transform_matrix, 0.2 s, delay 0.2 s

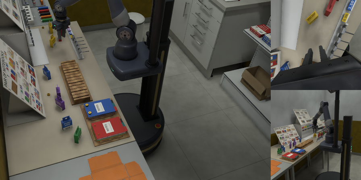R 417 -215 129, 6 -6 -100, -84 -55 -2, 25. Base. Camera 652 1420 1182, -32 -66 -68, -92 38 7
matrix: 0.547 -0.835 0.058 0.417 -0.833 -0.550 -0.057 -0.215 0.079 -0.017 -0.997 0.129; gripper: 0.025
base: 0.000 0.000 0.000

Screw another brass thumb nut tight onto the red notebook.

matrix: 0.693 -0.717 0.078 0.436 -0.714 -0.697 -0.062 -0.316 0.098 -0.013 -0.995 0.126
